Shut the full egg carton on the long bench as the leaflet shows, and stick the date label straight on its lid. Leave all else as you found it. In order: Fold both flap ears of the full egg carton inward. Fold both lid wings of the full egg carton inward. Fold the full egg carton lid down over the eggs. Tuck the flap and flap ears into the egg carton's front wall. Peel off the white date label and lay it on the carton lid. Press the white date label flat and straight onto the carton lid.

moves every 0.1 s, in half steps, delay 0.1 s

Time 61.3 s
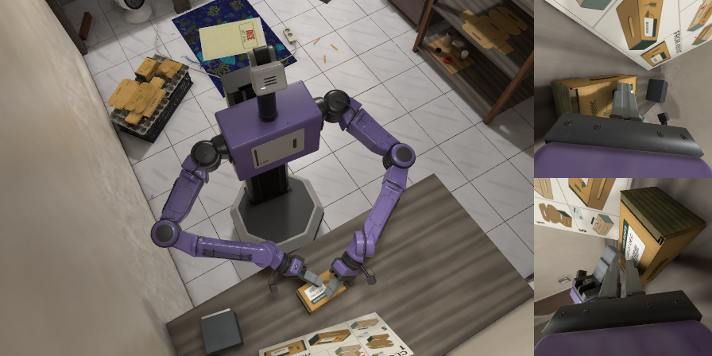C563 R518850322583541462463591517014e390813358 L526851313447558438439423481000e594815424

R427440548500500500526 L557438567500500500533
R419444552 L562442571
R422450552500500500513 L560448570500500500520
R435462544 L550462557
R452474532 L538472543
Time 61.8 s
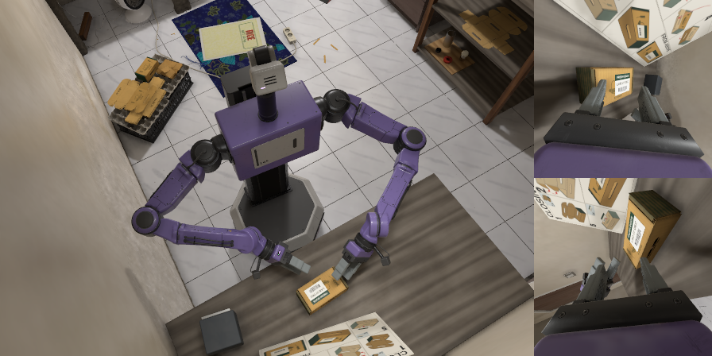C563 R503838332583541462463591517060e374806368 L538839327447557437439423481060e604810439

R473486517 L522486524
L510494510
hold
hold
hold
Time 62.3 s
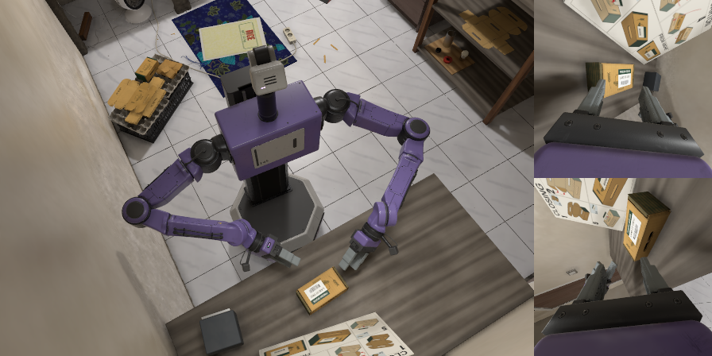C563 R498836335583541462463591517060e371804372 L541837331447557437439423481060e605809442

hold
hold
hold
hold
hold
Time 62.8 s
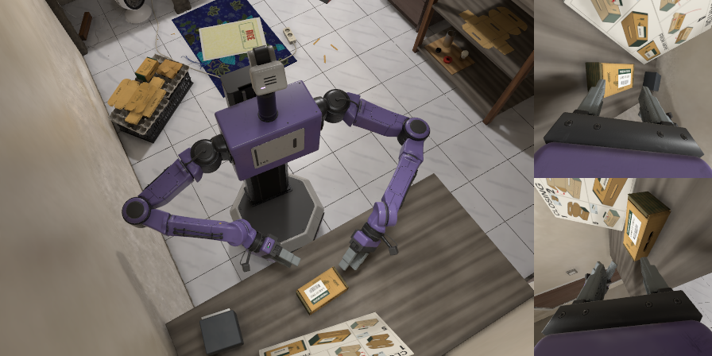C563 R498836335583541462463591517060e371804372 L541837331447557437439423481060e605809442

hold
hold
hold
hold
hold
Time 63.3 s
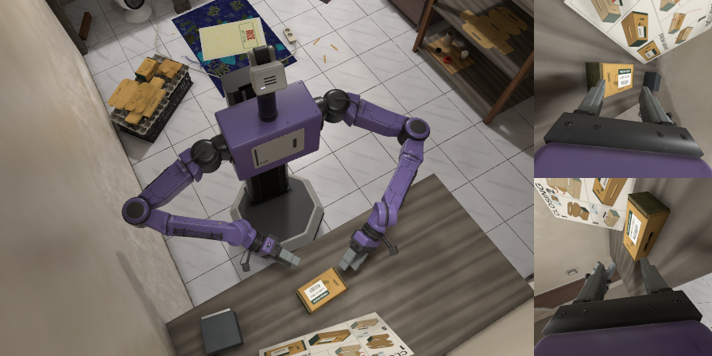C563 R498836335583541462463591517060e371804372 L541837331447557437439423481060e605809442

done
